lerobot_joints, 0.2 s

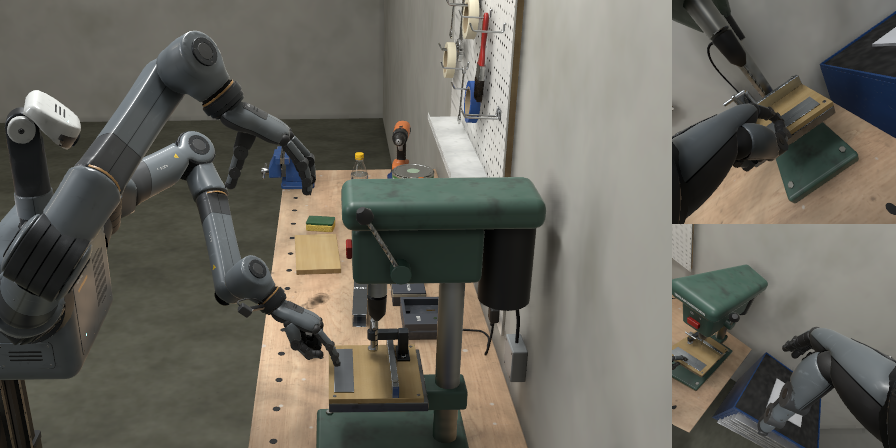R joints 129 78 -72 107 106 -98 60, 474 -144 742, 0 0 -100, 100 0 0, 96, tips 17 -13 122, 29 106 124, 6 107 125, -18 107 121. L joints 77 78 -113 129 8 -43 112, 516 141 223, 10 -15 -98, -99 9 -12, 0, tips 35 -77 95, 29 -110 120, 6 -41 65, -13 -37 59. Torso joints 870. Camera 574 -1389 1221, 0 91 -41, 100 -1 -1
{"right_j1.pos": 129.5, "right_j2.pos": 78.0, "right_j3.pos": -71.5, "right_j4.pos": 107.0, "right_j5.pos": 105.9, "right_j6.pos": -98.2, "right_j7.pos": 60.2, "right_grip.pos": 100, "right_thumb_x.pos": 16.8, "right_thumb_y.pos": -12.7, "right_thumb_z.pos": 121.9, "right_index_x.pos": 29.1, "right_index_y.pos": 105.9, "right_index_z.pos": 123.5, "right_middle_x.pos": 5.6, "right_middle_y.pos": 107.0, "right_middle_z.pos": 124.6, "right_ring_x.pos": -18.0, "right_ring_y.pos": 106.8, "right_ring_z.pos": 121.1, "left_j1.pos": 77.5, "left_j2.pos": 77.8, "left_j3.pos": -112.8, "left_j4.pos": 129.2, "left_j5.pos": 7.6, "left_j6.pos": -43.2, "left_j7.pos": 112.4, "left_grip.pos": 0, "left_thumb_x.pos": 35.1, "left_thumb_y.pos": -77.1, "left_thumb_z.pos": 95.4, "left_index_x.pos": 29.5, "left_index_y.pos": -109.6, "left_index_z.pos": 120.3, "left_middle_x.pos": 5.6, "left_middle_y.pos": -40.5, "left_middle_z.pos": 64.8, "left_ring_x.pos": -13.0, "left_ring_y.pos": -37.2, "left_ring_z.pos": 59.3, "t1.pos": 869.7}

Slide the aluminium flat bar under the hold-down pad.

{"right_j1.pos": 129.5, "right_j2.pos": 78.0, "right_j3.pos": -71.5, "right_j4.pos": 107.0, "right_j5.pos": 105.9, "right_j6.pos": -98.2, "right_j7.pos": 60.1, "right_grip.pos": 100, "right_thumb_x.pos": 16.8, "right_thumb_y.pos": -12.7, "right_thumb_z.pos": 121.9, "right_index_x.pos": 29.1, "right_index_y.pos": 105.9, "right_index_z.pos": 123.5, "right_middle_x.pos": 5.6, "right_middle_y.pos": 107.0, "right_middle_z.pos": 124.6, "right_ring_x.pos": -18.0, "right_ring_y.pos": 106.8, "right_ring_z.pos": 121.1, "left_j1.pos": 75.3, "left_j2.pos": 76.5, "left_j3.pos": -112.4, "left_j4.pos": 127.6, "left_j5.pos": 5.5, "left_j6.pos": -43.0, "left_j7.pos": 113.5, "left_grip.pos": 0, "left_thumb_x.pos": 35.0, "left_thumb_y.pos": -77.1, "left_thumb_z.pos": 94.7, "left_index_x.pos": 29.7, "left_index_y.pos": -109.6, "left_index_z.pos": 120.3, "left_middle_x.pos": 5.6, "left_middle_y.pos": -40.4, "left_middle_z.pos": 65.2, "left_ring_x.pos": -12.8, "left_ring_y.pos": -37.2, "left_ring_z.pos": 59.2, "t1.pos": 869.7}
